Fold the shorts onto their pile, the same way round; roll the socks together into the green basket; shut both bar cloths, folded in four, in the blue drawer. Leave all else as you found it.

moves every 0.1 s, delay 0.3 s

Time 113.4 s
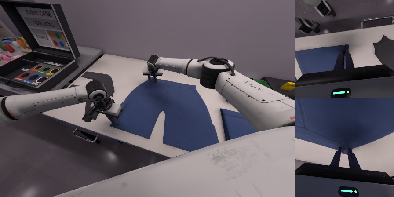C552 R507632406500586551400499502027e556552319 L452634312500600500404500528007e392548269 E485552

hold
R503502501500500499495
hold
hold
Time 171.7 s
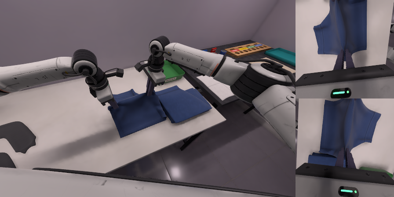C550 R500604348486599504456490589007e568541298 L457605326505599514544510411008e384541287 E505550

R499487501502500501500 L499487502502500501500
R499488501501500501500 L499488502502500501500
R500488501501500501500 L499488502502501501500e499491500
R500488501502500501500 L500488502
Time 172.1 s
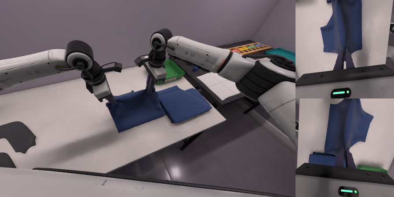C550 R499598348484598507457486589007e570538298 L456598327504599517543513411008e384539287 E505550

R500489501502501501500 L499489502501500501500
R500493501 L500493501
L500498500501500500500
hold
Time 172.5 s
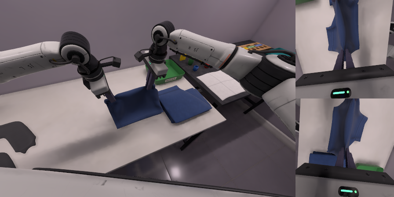C550 R499593349482598509457484589007e571536298 L456593328503598519542516411008e384535287 E505550

hold
hold
hold
hold
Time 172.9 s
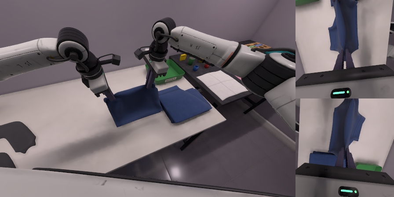C550 R499591349482598510458483589007e572535298 L456591328503598520542517411008e384535287 E505550

R500491500502500501500 L499491502501500501500
R500482501503500501500 L499482503503500501500
R501479503504500501500 L501479504504501501500
R501480503503500502500 L500480504503501502500
R502480503503500502500 L501480505503500502500
R503480504504500502500 L502480505504500502500
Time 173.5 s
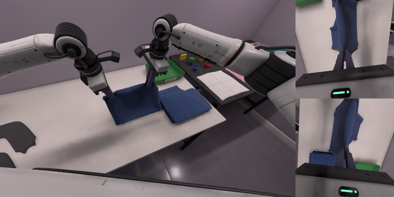C550 R499586349481597513458480589007e573533298 L455586329502597523542520411008e385533288 E505550

R502480504504500502500 L502480505504500501500
R503481504504500501500 L502481506504500501500
R504482505504500501500 L503482506504501502500
R505483505504500502500 L504483506504501502500
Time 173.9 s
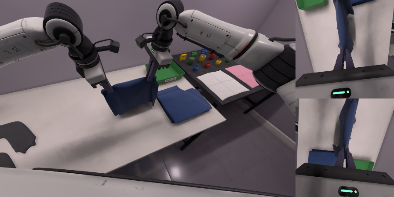C550 R500579351478596518459475588007e575530297 L456579331500596527541525412008e386530289 E505550

R505484506504501502500 L504484507504500502500
R505485506504501502500 L505485507504500502500
R505487506504500502500 L505487508504500502500
R506490507504500502500 L505488508505500502500
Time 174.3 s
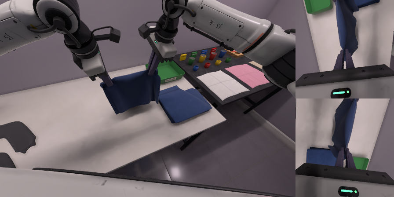C550 R502570353475594524460468586007e578526296 L457570334498594534539532414008e390526291 E505550

R508491508504500502500 L507490508504501502500
R510491509504501502500 L509491509504501501500
R512491511504501501500 L511492511504500501500
R514492512504501501500 L514492512504500502500
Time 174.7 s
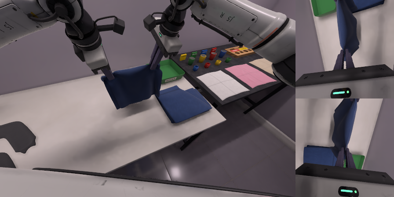C550 R504565356473592529461462584007e581525295 L459565337496592539539537416008e392523293 E505550

R517492513504501502500 L516492513504501502500
R519493514504500502500 L518492514504501502500
R521493515504500501500 L520493515505501502500
R521493516504501502500 L521493515505501501500
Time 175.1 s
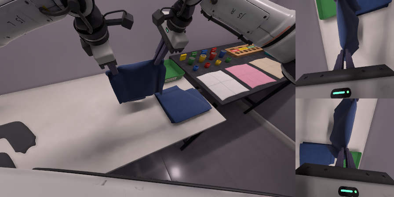C550 R510561361471589535463456582007e586525293 L465561343494589544537543418008e400521298 E505550

R522494516504501502500 L522494515505501501500
R523495516504501501500 L522494516504500502500
R523496516505501501500 L523495516504500502500
R522497516505501502500 L523496515505501501500
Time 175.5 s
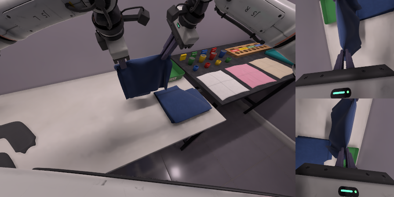C550 R518558367469587540465451580007e590526292 L473559348492587549535548420008e407519301 E505550

R521498515504501502500 L522498514505501501500
R520498515504501502500 L520498515504501502500
R519498514504500501500 L519498514504501502500
R519499514504500501500 L519499513504500501500
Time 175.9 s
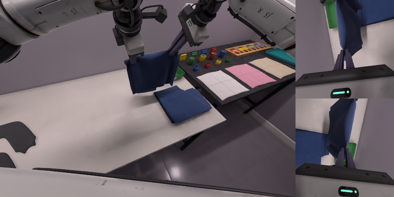C550 R529557375467583546468445577007e596528289 L484557356490583555533555423008e420517305 E505550

R518500513503500501500 L518500513504500500500
R518500512503500501500 L518500513503500501500
R518499512503501501500 L517499512503500501500
R517500512503501501500 L518499511503501501500
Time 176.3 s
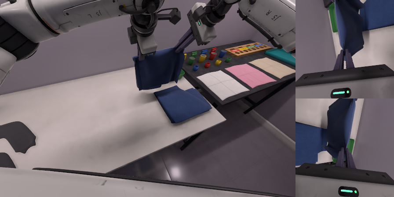C550 R537556381466580550469440574007e598529288 L493556362488580559531559426008e429516307 E505550

R516500512503500501500 L517500511504501501500
R516500512503500501500 L516500511
R516500511503500501500 L516500511503500501500
R516501510503500501500 L516500511503500501500
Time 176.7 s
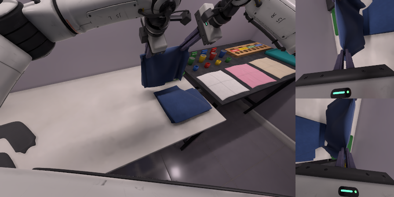C550 R544556386465577553470437572007e599530287 L500557367487578561530562427008e436516307 E505550

R516501510 L516501510503500501500
R515500510502500501500 L515501510503500501500
R514500510503500501500 L514501510503500501500
R514502510503501501500 L514501509503500500500
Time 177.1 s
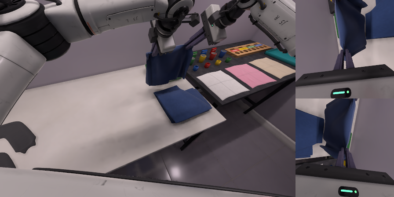C550 R552557391464575556471434569007e600532287 L508557373486575565529565430008e447516307 E505550

R514502509503501501500 L515502509503501500500
R514502509 L514502509502501501500
R514502509502500501500 L514502509502500501500
R512501509502500501500 L513502508503500501500
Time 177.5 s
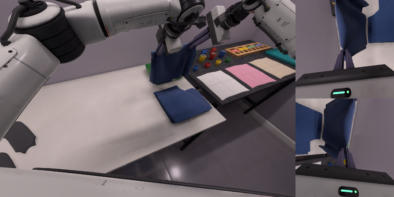C550 R558558396463572558472431567007e600533287 L514558377485573567528568433008e455517306 E505550

R508501505502500500500 L508501504
L502499501
hold
hold
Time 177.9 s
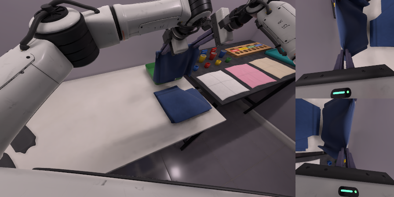C550 R563559399462570560473430566007e599533288 L519559381484571569527570434008e461518304 E505550

hold
hold
hold
hold
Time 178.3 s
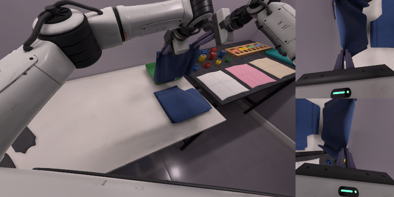C550 R564559400462570560473429565007e600533287 L520559381484570570527571435008e462519304 E505550

hold
hold
hold
R501503498499500500500 L501504498
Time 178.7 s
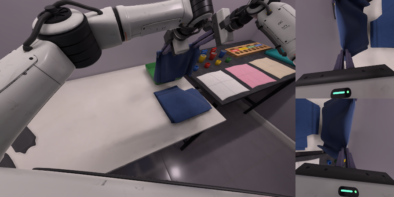C550 R564559400462570560473429565007e600533287 L520559381485570570527571435008e462519304 E505550

R502508496 L502508496499500499500
R503510495499500500500 L503509495
R503509494499500500500 L503509494
R503509494499500500500 L503509493499499500500
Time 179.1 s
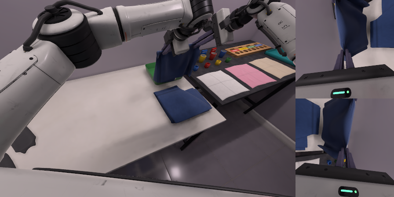C550 R564559399462570560472429565007e600533287 L520560381485570570527571435008e462519304 E505550

R503509494499500499500 L502509493
R503508493499500499500 L503509493499500499500
R503508492499500500500 L502508493499500499500
R503509492499500500500 L503508492
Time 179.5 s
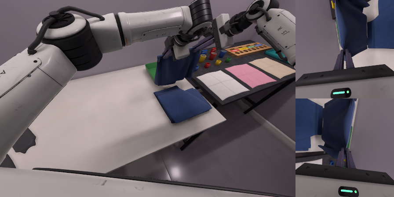C550 R565564397462571559472431567007e602536286 L521564378485571568528569434008e462521304 E505550

R503508492499500500500 L504508491499500500500
R504508491499500500500 L504508491498500500500
R504509490498500499500 L503508490
R504509489 L504509490499500499500
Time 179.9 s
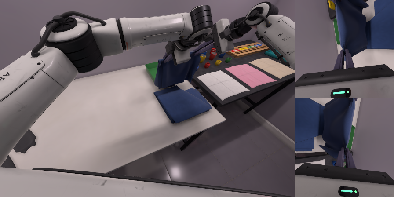C550 R567568393463573557472432568007e606538283 L523568375486573567529568432008e462522305 E505550

R503508489 L504509490499500499500
R504508489499500500500 L504508489
R505509489498500500500 L504509488499500500500
R505509489 L504510489
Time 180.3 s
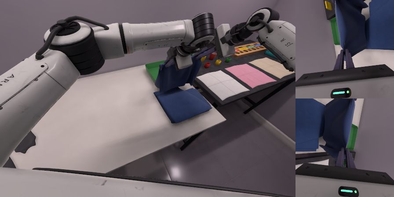C550 R569572389464574556471434569007e610540279 L525572370486574565529566431008e462524305 E505550

R504510489499500499500 L504510489498500499500
R504510489498500499500 L504510489498500499500
R504511489 L504510489498500499500
R505511489498500499500 L504510489498500499500
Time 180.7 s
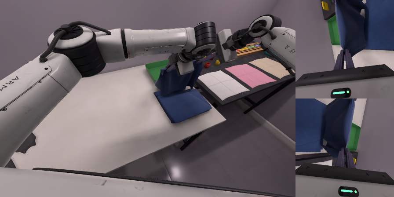C550 R570576385464575555471435570007e613542277 L526576366487575564529565430008e462525305 E505550

R505511489498500499500 L504511489498500499500
R504511489498500499500 L504511489498500500500
R503511489498500499500 L504511489498500500500
R504511489498500500500 L505511489498500499500
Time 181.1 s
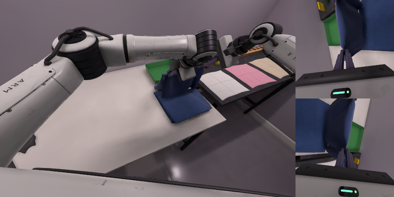C550 R572580380465577553470437572007e616543273 L528580361488577562530562428008e462527305 E505550

R504511489497500500500 L504511489498500499500
R504511489497499499500 L504511490498500499500
R504511490498499499500 L504511490498500499500
R504511490498500499500 L504510490498500499500
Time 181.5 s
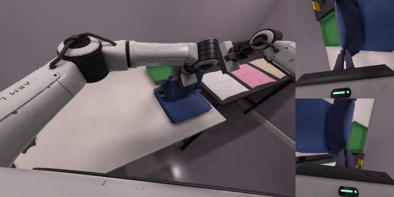C550 R574585375466579551470440574007e618545270 L530586357489579560531560426008e463530305 E505550

R504510490498500499500 L504510490498500499500
R504510490498500499500 L504510490498500499500
R504510490498500499500 L504510490498500499500
R503510490498500499500 L504510490498500500500
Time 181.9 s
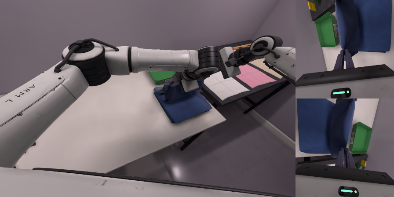C550 R576590371467581548469443576007e620546267 L532590352490581557532557424008e464532305 E505550

R504510491498500500500 L503510491498500500500
R504509491498500500500 L503509491498500499500
R503508491498500499500 L503509491498500499500
R503508492498500499500 L503508492498500499500
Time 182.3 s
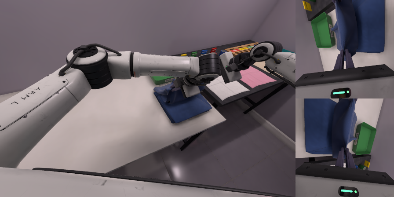C550 R578595366468583545468446577007e623547264 L534596347491583555532555423008e465535305 E505550

R503509492498500499500 L503508492
R503509492498500499500 L503508492499500499500
R503508492 L503508492498500499500
R503507493498500500500 L503508493
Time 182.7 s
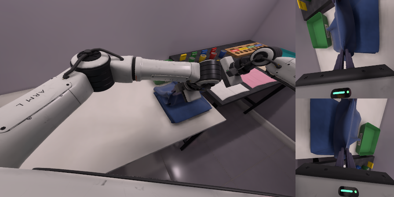C550 R579599363469585543467448579007e624547262 L535599344492585553533552421008e466537304 E505550

R503508493 L503508493498500500500
R503508493498500499500 L503508492
R503507493 L503507493499500499500
R501504495 L501504496
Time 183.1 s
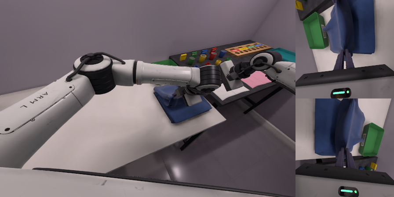C550 R580603359469586541467450580007e625548260 L536603340493586551533550420008e467539304 E505550

L500501499
hold
hold
hold
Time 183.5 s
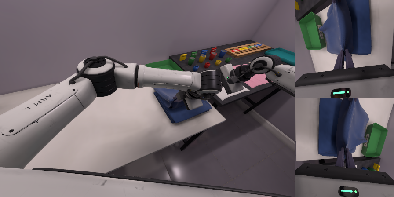C550 R581605356470587540467451581007e626549258 L537606338493587549534549419008e467540304 E505550

hold
R501502498499500500500 L501502497499500500500
R502505495 L501504494
R503507493499500499500 L502506493499500500500
R503506493499500499500 L502507493499500499500
R502507493 L502507493498500499500
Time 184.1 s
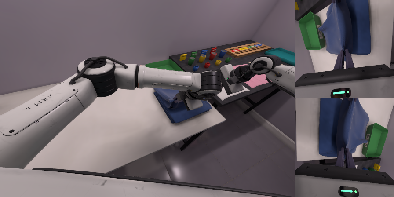C550 R582606356470587539467452581007e626549258 L538606337493587549534548419008e467541304 E505550

R502508492498500499500 L502507492
R503508491 L502507491498500500500
R503508492498500500500 L502508491
R503509492498500500500 L503509491498500499500
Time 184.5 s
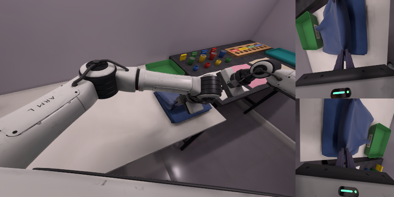C550 R583609353471588538466453582007e627549256 L538609334494588547534546418008e468542303 E505550

R503509491498500499500 L503509491
R502509491 L502509492498500500500
R503509492498500499500 L503509491498500499500
R503509492498500499500 L503509491498500499500
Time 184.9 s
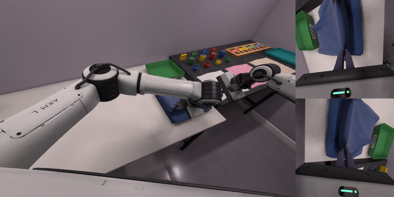C550 R584613349472589535466456583007e627549254 L540613330495589545535544417008e469544303 E505550

R502509492498500499500 L502509492498500499500
R502509493498500499500 L502508493498500499500
R502509493498500499500 L501508493498500499500
R502508494498500499500 L502508493
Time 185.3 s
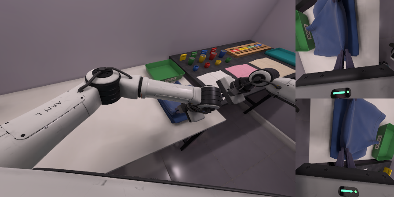C550 R585618345473591533465459584007e628550252 L541618326496591542535541416008e469547302 E505550

R502507494 L502508494498500500500
R502507494498500500500 L502507494498500500500
R502507495 L501506495498500499500
R501505497499500499500 L501504497
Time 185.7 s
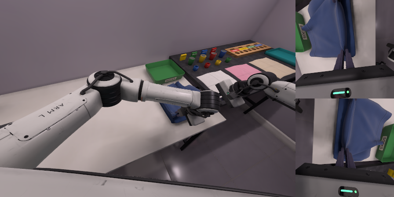C550 R586621342474592531465461585007e629551251 L542621324496592540535539415008e470549301 E505550

hold
hold
hold
R500501500500500501529 L499501499500500500529
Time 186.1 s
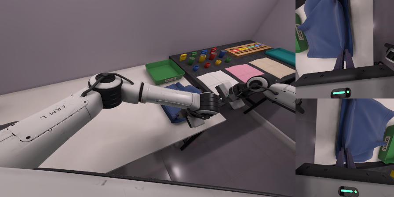C550 R587623341475592530464463586007e629551251 L542623322497592539536537414008e470550301 E505550

L499502499
hold
R500501499 L500501499
R501500496498501499500 L502500497499500500500
R503499492497500498500 L503499493497500499500
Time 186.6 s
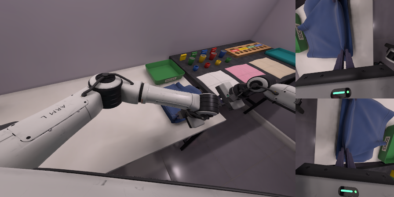C550 R587623341474592530465462586007e629551251 L542623322497592539536537414008e470551301 E505550

R504499491496500498500 L504499491496500498500
R504499490496500499500 L504499490496500498500
R503499490496500499500 L504499490496500498500
R504498490495500498500 L504498490495500498500
